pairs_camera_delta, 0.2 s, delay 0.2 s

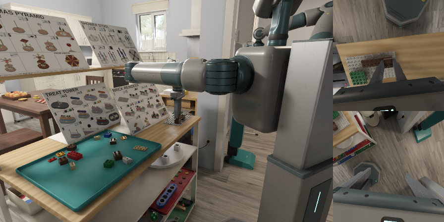R 584 -233 1244, 1 96 29, 91 -13 40, 128. L 74 30 1238, 1 95 30, -46 27 -85, 31. Base. Camera 458, -1 -95 -30

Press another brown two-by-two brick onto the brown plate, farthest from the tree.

R: position x=+0 y=+0 z=+0 rotation rx=+0.1 ry=+0.0 rz=+0.0 | L: position x=-1 y=+4 z=+2 rotation rx=-0.1 ry=+0.5 rz=+0.2 grip=-31 | base forward=+0 left=+0 turn_left=+0.0
